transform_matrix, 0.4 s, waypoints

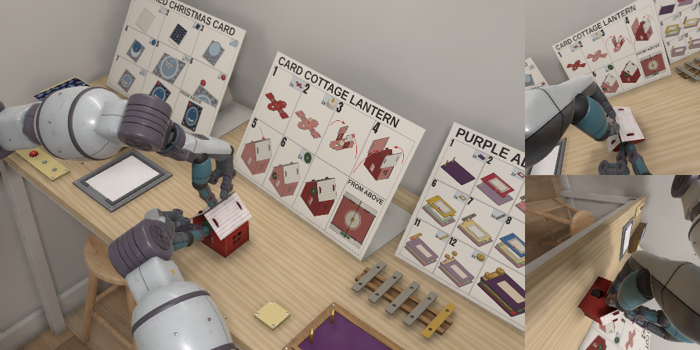R 723 21 69, 89 -8 -46, 1 99 -16, 0, tips 21 47 154, 25 66 155, 9 54 88. L 780 25 123, 2 -14 -99, -99 -12 0, 2, tips 22 -42 153, 24 -74 155, 9 -54 93. Base. Camera 150 -786 1006, 53 57 -63, 73 -68 0
right matrix: -0.465 0.006 0.885 0.723 -0.137 0.987 -0.079 0.021 -0.875 -0.158 -0.458 0.069; gripper: 0.000; thumb: 0.021 0.047 0.154; index: 0.025 0.066 0.155; middle: 0.009 0.054 0.088
left matrix: 0.117 -0.993 0.020 0.780 -0.982 -0.119 -0.145 0.025 0.146 -0.003 -0.989 0.123; gripper: 0.002; thumb: 0.022 -0.042 0.153; index: 0.024 -0.074 0.155; middle: 0.009 -0.054 0.093
base: 0.000 0.000 0.000

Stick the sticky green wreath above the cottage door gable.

right matrix: -0.465 0.006 0.885 0.727 -0.138 0.987 -0.079 0.021 -0.874 -0.158 -0.459 0.068; thumb: 0.022 0.051 0.153; index: 0.026 0.062 0.155
left matrix: 0.117 -0.993 0.019 0.781 -0.983 -0.119 -0.142 0.025 0.143 -0.002 -0.990 0.117; gripper: 0.005; thumb: 0.020 -0.041 0.153; index: 0.023 -0.076 0.156
